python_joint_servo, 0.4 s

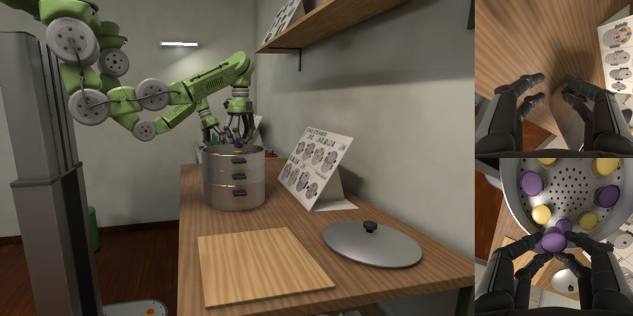R joints -12 7 82 26 115 153 97, 553 -102 1101, -1 -1 -100, 86 50 -1, 32, tips 18 -24 146, 18 24 147, -18 8 147, -18 -8 147. L joints 21 -11 47 88 147 140 -100, 512 270 1024, 32 -23 -92, 75 -53 40, 30, tips 18 23 147, 18 -23 146, -18 -23 147, -18 23 146. Torso joints 809. Base. Camera 365 -1035 1242, 18 96 -21, 98 -19 -2
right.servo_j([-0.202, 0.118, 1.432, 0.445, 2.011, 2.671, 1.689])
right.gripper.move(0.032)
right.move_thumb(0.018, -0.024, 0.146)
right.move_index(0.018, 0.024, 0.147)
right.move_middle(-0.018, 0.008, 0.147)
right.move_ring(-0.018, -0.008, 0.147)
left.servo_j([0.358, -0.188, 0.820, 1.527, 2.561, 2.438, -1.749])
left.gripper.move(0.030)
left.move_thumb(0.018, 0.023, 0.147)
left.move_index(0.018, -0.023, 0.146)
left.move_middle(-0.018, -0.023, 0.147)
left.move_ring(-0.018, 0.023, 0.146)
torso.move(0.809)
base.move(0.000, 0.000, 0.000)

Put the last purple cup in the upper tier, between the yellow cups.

right.servo_j([-0.447, 0.196, 1.403, 0.393, 2.047, 2.637, 2.126])
right.gripper.move(0.017)
right.move_thumb(0.018, -0.018, 0.144)
right.move_index(0.018, 0.014, 0.144)
left.servo_j([0.358, -0.175, 0.807, 1.539, 2.546, 2.462, -1.762])
left.move_thumb(0.018, 0.024, 0.147)
left.move_ring(-0.018, 0.024, 0.146)
torso.move(0.806)
